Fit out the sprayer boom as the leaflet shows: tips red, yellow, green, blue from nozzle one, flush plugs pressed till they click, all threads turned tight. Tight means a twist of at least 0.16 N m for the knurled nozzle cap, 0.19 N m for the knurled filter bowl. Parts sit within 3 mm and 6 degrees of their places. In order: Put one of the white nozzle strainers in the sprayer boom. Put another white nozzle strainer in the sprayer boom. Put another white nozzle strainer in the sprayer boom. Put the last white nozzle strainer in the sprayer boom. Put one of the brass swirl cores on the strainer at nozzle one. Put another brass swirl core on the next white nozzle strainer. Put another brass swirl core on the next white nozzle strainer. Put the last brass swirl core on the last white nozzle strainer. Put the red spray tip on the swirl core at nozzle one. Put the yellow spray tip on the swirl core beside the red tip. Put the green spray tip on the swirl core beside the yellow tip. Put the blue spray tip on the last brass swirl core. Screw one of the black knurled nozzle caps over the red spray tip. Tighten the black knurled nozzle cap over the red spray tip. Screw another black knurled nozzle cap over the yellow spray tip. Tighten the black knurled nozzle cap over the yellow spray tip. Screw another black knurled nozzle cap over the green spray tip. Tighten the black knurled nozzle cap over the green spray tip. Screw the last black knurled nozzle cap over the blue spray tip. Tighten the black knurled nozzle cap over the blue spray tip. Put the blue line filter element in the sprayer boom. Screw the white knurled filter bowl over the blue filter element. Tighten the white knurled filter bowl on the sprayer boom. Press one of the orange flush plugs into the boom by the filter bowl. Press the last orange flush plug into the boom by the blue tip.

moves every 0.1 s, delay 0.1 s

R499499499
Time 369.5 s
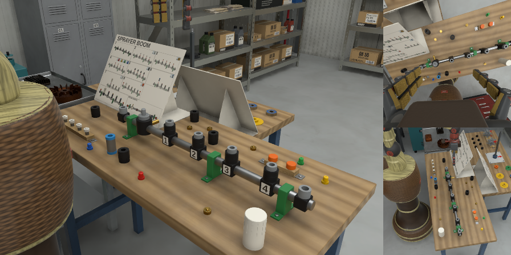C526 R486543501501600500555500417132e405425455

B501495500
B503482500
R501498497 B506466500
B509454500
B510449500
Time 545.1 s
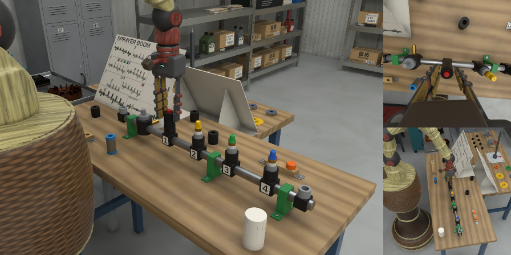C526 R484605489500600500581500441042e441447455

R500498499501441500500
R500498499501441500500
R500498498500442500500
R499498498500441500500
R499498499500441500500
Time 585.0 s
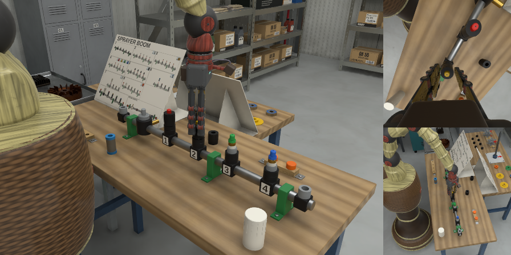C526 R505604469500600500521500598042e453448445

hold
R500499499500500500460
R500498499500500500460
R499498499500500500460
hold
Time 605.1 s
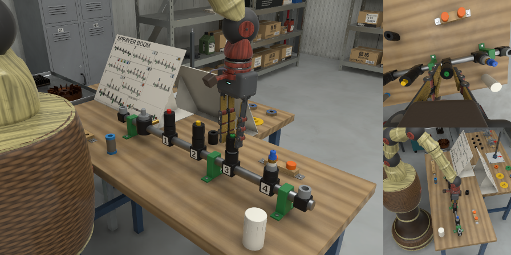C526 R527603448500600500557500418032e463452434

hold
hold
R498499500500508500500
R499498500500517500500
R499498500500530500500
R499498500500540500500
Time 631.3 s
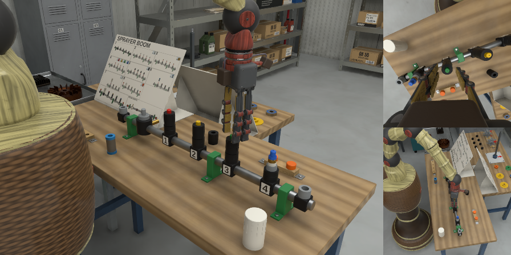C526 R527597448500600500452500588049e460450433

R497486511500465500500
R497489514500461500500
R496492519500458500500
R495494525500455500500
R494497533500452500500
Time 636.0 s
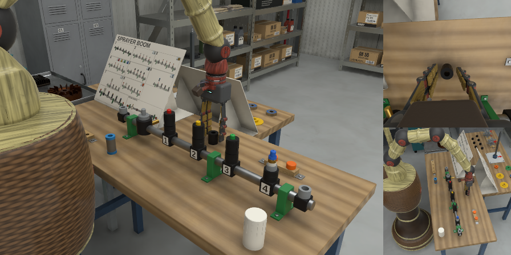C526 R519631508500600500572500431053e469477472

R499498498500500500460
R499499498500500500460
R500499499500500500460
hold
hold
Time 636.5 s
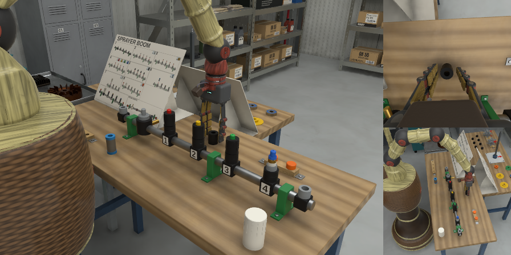C526 R519631508500600500572500431050e469477472

R500498499500500500460
R500498499500500500461
hold
hold
hold
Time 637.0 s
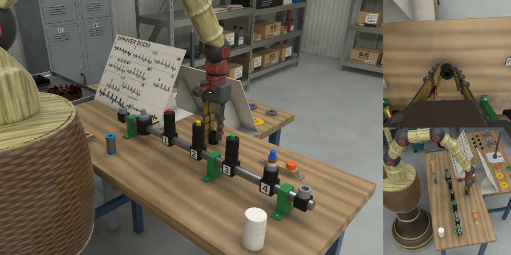C526 R519631508500600500572500431032e469477472

hold
hold
R499491498
R500484497
R503476491
R506473483
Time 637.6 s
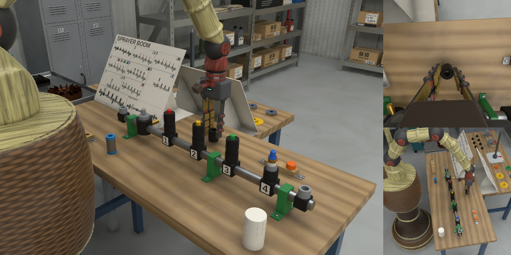C526 R519627508500600500572500431032e468475471

R508474477
R509476473
R512475467
R514472461
R516470456
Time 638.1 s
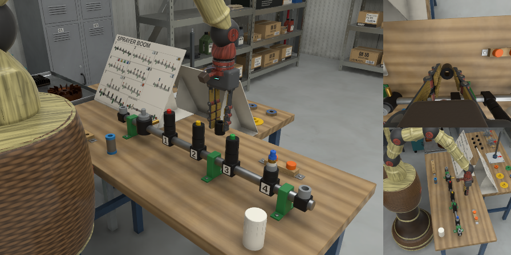C526 R524615494500600500572500431032e466466462

R516470454
R516470455
R516470455
R517469455
R517470455
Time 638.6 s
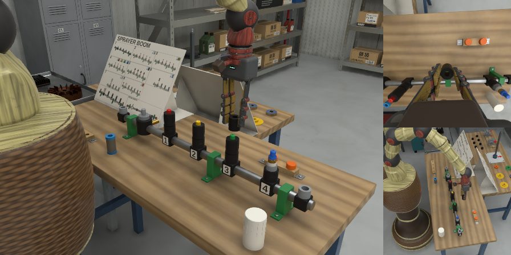C526 R532600472500600501572500431032e465456447

R515474456
R515478456
R516483455
R517488453500500500500
R516492454
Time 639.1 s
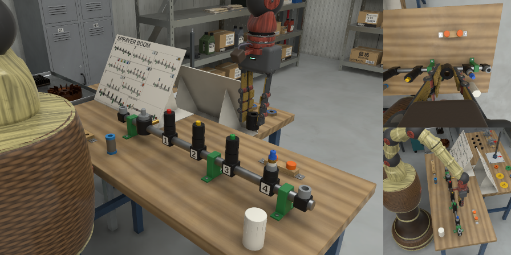C526 R540589449500600500572501431032e464450434

R515495457
R513496463
R511498468
R507501477
R503505486
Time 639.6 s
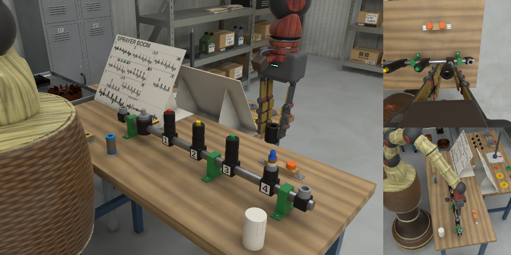C526 R548588429500600501572501431032e467452424

R501506494
R500505498
hold
hold
hold
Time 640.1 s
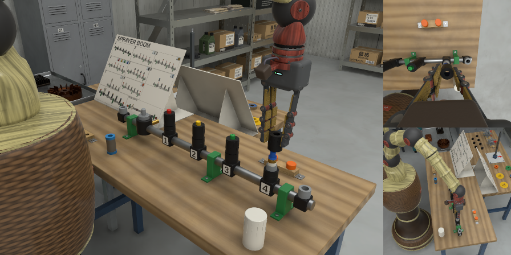C526 R549591426500600500572500431032e470454423

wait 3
R498498502
hold
R497498502
R498498501
hold
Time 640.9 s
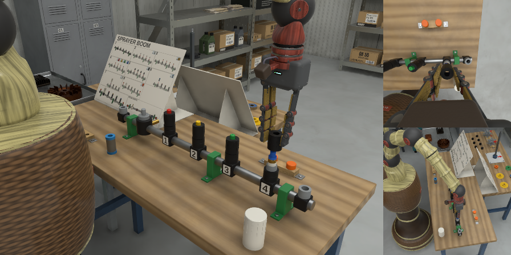C526 R549591427500600500572500431032e469453423

hold
hold
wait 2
R498500500500494500500
R498503500500487500500
R499506500500476500500
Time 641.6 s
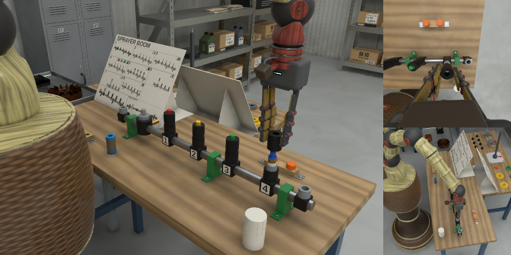C526 R549591427500600500574500433032e469453423

R499507501500466499500
R499509501500458499500
R498510500500454499500
R498511500500456500500
R499511500500462500500
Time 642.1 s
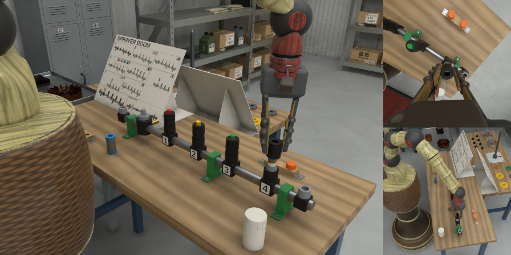C526 R549596427500600500600500495032e472456423

R499510501500475500500
R498507501500487500500
R498504500500499499500
R498501500500508499500
R498500500500521500500
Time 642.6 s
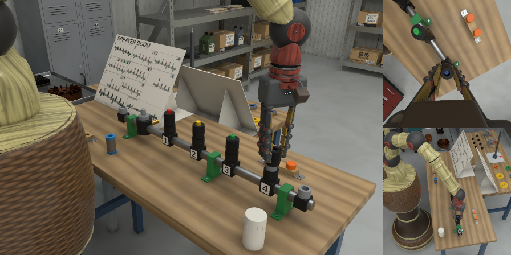C526 R549601427500600500597500525032e474459423

R499500500500533500500
R499501500500543500500
R499500500500549500500
R498501500500551500500
R498501500500549500500
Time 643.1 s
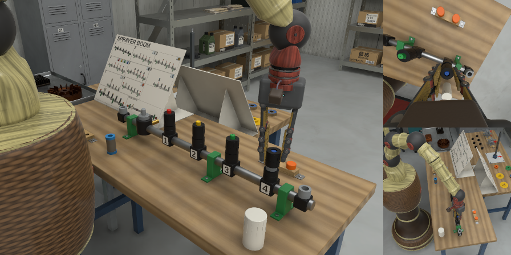C526 R549602427500600500591500457032e474459423

R498502501500540500500
R498503501500529500500
R498504501500516500500
hold
hold
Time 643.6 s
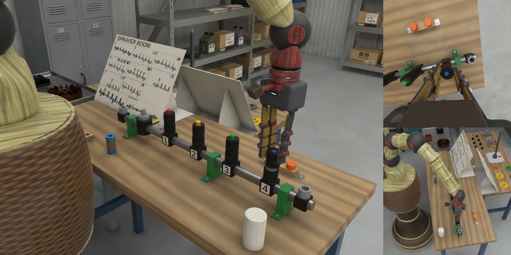C526 R549602427500600500556500417032e475460423

hold
R497502501500493500500
R497501501500484500500
R497499501500468500500
R497498501501454499500
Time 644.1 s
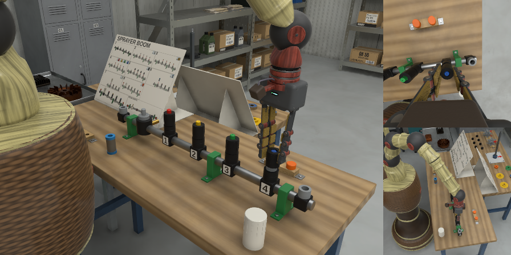C526 R549602427500600500567500426032e475460423

R498497500501447499500
R498497499500447500500
R499497500500450500500
R499498501500456500500
R498496501500470499500
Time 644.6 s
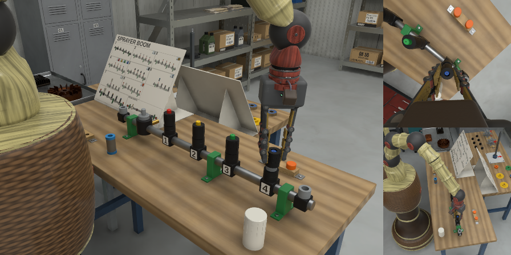C526 R549602427500600500600500506032e474459423

R498494500500484499500
R499493500500493500500
R499493500
hold
hold
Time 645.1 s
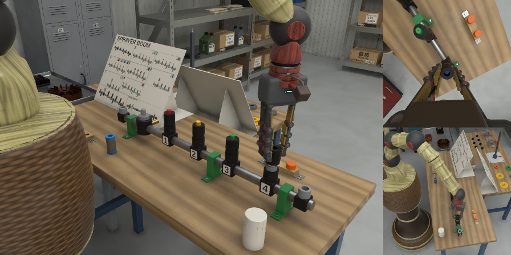C526 R549600427500600500596500528032e474458423

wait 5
R498499501
R498501501
R498502501500504500500
R498502500500510500500
R499500500500521499500
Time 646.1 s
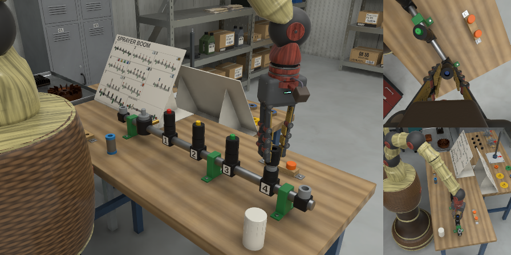C526 R548601427500600500597500526032e474459423

R498500500500533499500
R498500500500544500500
R498500500500550500500
R499500500500551500500
R499500501500548500500
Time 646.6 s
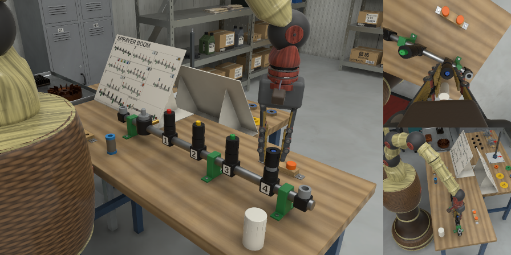C526 R548602427500600500594500465032e474459423

R499501500500539500500
R498502500500529500500
R498501500500516500500
hold
hold
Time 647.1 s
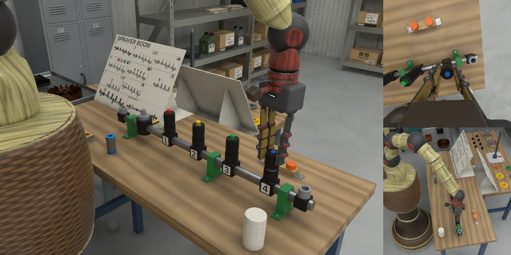C526 R549603427500600500557500418032e475460423

hold
R498499501500508500500
R498499501500518500500
R498499501500534500500
R498499501500548501500
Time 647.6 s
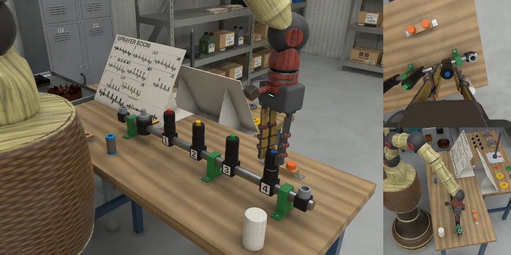C526 R549603427500600500547500411032e475460423

R498499501500557501500
R498499501500559500500
R498499501499559500500
R498499501500559501500
R498499501500559501500
